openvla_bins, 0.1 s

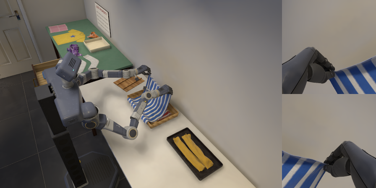R 231 -17 1644, 61 29 73, 61 -76 -20, 0, tips 15 38 125, 21 51 126, 4 49 125, -13 47 122, -28 49 109. L 79 -190 1841, 61 29 73, -61 77 21, 0, tips 15 -37 126, 22 -49 125, 4 -49 126, -12 -47 122, -28 -49 110. Base. Camera 2159, 0 -75 -66

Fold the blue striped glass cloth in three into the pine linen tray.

130 133 134 128 127 129 0 128 128 128 128 128 128 128 128 128 128 128 128 128 128 128 130 133 135 127 127 129 0 128 128 128 128 128 128 128 128 128 128 128 128 128 128 128 128 128 128
